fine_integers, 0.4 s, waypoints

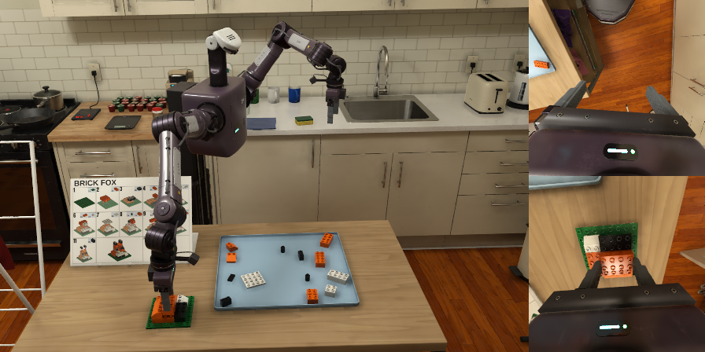R 200 -783 67, 0 -1 -100, 36 -93 1, 56. L 498 118 354, 0 0 -100, 0 100 0, 110. Base. Camera 813 -1708 993, -29 85 -44, 95 31 -2
19953,-78259,6716,30818,5766,-69,5648,49828,11761,35442,1,-31390,-28,11000,0,0,0

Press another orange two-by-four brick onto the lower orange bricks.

19777,-78332,6149,30811,5768,-61,4656,49822,11770,35444,0,-31394,-21,11000,-3,2,-1
